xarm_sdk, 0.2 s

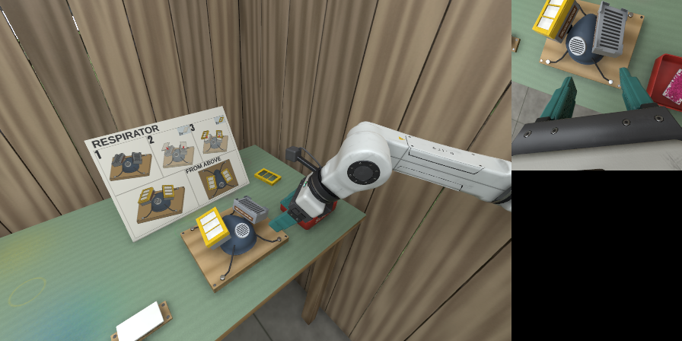R 692 -183 150, 56 16 -82, 27 -96 0, 66. Base. Camera 500 129 527, 54 -61 -57, -75 -66 0
arm.set_servo_cartesian([692.3, -183.5, 150.0, 179.8, -35.3, 15.9])
arm.set_gripper_position(598)
base.move(0.0, 0.0, 0.0)

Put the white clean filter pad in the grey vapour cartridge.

arm.set_servo_cartesian([697.2, -130.9, 147.1, 180.2, -35.2, 25.2])
base.move(0.2, -0.1, 0.0)
